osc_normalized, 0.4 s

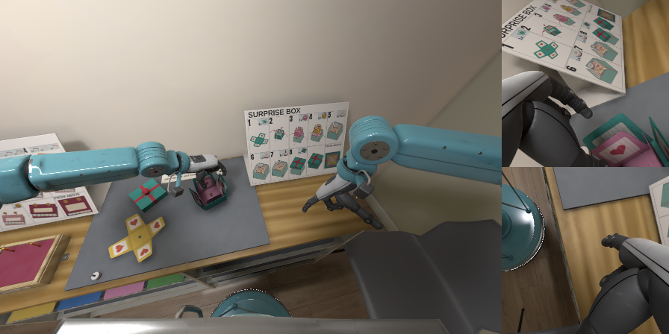R 337 -230 181, -51 -44 -74, 47 57 -67, 96, tips 17 -31 114, 27 143 97, 5 41 64. L 517 128 112, 10 -12 -99, -63 76 -15, 44, tips 16 -2 125, 20 -82 128, 5 -40 64. Base. Head 0 50. Camera 170 0 594, 64 0 -77, 0 -100 0

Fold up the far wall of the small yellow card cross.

[0.000, 0.000, 0.000, 0.000, 0.000, 0.000, -0.99, 0.000, 0.000, 0.000, 0.000, 0.000, 0.000, 0.000, 0.000, 0.000, 0.000, 0.000, 0.000, 0.000, 0.000, 0.000, -0.87, 0.006, 0.159, -0.068, 0.016, -0.155, -0.043, 0.000, 0.000, 0.000, 0.000, 0.000, 0.000, 0.000, 0.000]
